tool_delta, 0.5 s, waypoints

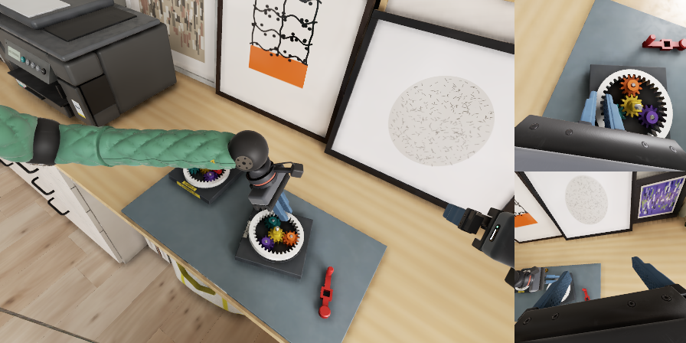R 322 327 206, 29 67 68, 90 6 -44, 110. L 88 629 443, 46 88 -15, -44 8 -89, 14. Camera 685, 2 73 68, 100 -3 0

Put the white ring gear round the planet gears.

R500500500 L498500504501506500494
